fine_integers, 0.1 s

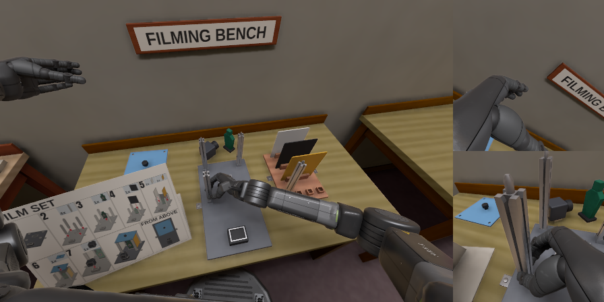R 390 93 73, -17 62 -76, 96 27 1, 14, tips 16 30 124, 23 60 125, 7 59 125, -10 43 56, -22 42 51. L 455 387 495, 59 -73 -34, -74 -66 12, 96, tips 15 12 123, 21 -106 124, 4 -106 125, -13 -107 122, -28 -104 102. Base. Head 4 49. Camera 70 8 691, 65 4 -76, 7 -100 0
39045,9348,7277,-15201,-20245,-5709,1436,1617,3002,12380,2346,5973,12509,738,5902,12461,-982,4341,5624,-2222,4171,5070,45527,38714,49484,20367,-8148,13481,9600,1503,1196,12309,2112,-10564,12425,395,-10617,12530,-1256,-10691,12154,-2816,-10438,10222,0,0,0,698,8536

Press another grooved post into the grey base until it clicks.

39095,9422,7290,-15192,-20257,-5715,184,1666,2941,12383,2349,5979,12514,736,5903,12463,-989,4353,5615,-2198,4173,5058,45477,38694,49506,20367,-8158,13495,9600,1501,1195,12310,2112,-10563,12425,394,-10616,12531,-1257,-10692,12153,-2816,-10437,10222,-12,-16,-2,698,8536
